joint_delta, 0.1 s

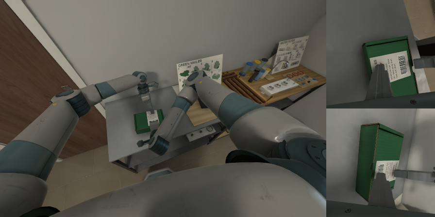R joints 71 9 -128 131 14 -110 44, 460 -41 98, 74 -2 -67, 67 -2 74, 0. L joints 70 8 -89 70 94 -83 -33, 564 -51 87, -34 -15 -93, -94 8 34, 0. Torso joints 861. Base. Head -14 54. Camera 126 -18 736, 56 -14 -81, -25 -97 0

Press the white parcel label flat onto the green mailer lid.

R540548516529541572469500 L509517506530503497512501 B500500500
